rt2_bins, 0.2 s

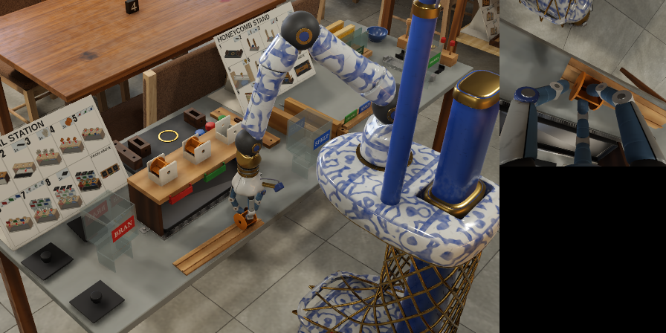R 296 314 56, 1 0 -100, 5 100 0, 26, tips 0 -31 147, 13 7 147, -14 8 147. Base. Camera -670 1358 1342, 53 -58 -62, -73 -68 1

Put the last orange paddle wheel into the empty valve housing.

0 128 128 128 128 128 128 232 128 128 128 123 125 126 133 125 126 128 128 128
